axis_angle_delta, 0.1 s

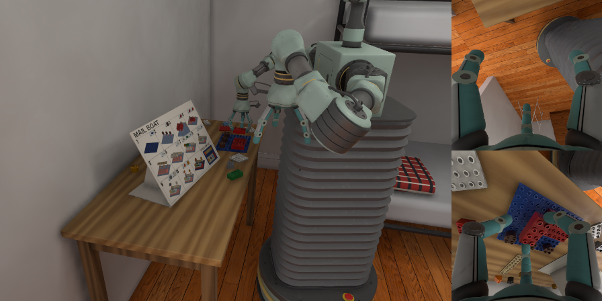R 356 -426 68, 2 9 -100, 24 96 10, 63, tips 0 -36 146, 37 19 147, -37 19 147. L 300 286 343, 0 0 -100, 0 -100 0, 142, tips 0 82 147, 71 -41 147, -71 -41 147. Base. Camera 483 1143 714, -3 -90 -44, -100 2 2

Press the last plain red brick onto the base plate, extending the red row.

right position: -0.6 0.3 -1.1; rotation: 0.22 0.14 0.96 2.4; gripper: 4.8; thumb: 0.0 0.0 0.0; index: -3.2 -0.5 -0.9; middle: 3.1 -0.6 -0.9
left position: 0.0 0.0 0.0; rotation: -0.99 -0.08 -0.10 0.1
base: 0.0 0.0 0.0
